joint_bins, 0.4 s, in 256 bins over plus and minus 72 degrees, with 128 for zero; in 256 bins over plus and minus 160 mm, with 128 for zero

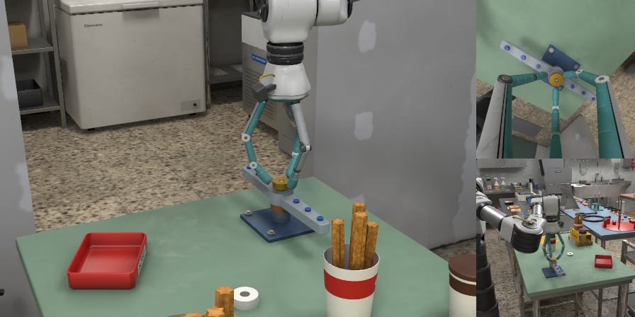R joints 65 45 -75 134 74 -100 164, 419 -112 89, 0 -1 -100, 20 -98 1, 38, tips 0 -26 199, 22 12 199, -22 13 199. Torso joints 430. Base. Camera 784 868 522, -26 -90 -36, -96 28 -1

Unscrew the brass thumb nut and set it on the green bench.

127 128 128 128 127 128 128 62 128 128 128 128 128 128 128 128 128 128 128 128 128
